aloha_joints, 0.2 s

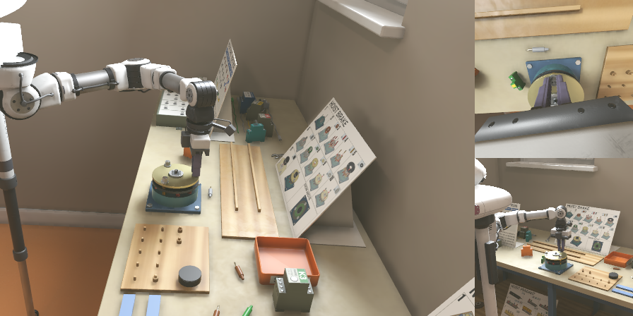R joints -38 94 81 100 84 98 110, 737 -109 98, 0 0 -100, 13 -99 0, 12. Torso joints 607. Base. Camera 692 -1167 684, 13 88 -45, 99 -9 11
[-0.661, 1.644, 1.420, 1.750, 1.472, 1.704, 1.914, 0.11, 0.607, 0.000, 0.000, 0.000]

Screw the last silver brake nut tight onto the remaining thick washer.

[-0.660, 1.636, 1.414, 1.750, 1.477, 1.711, 2.215, 0.07, 0.607, 0.000, 0.000, 0.000]
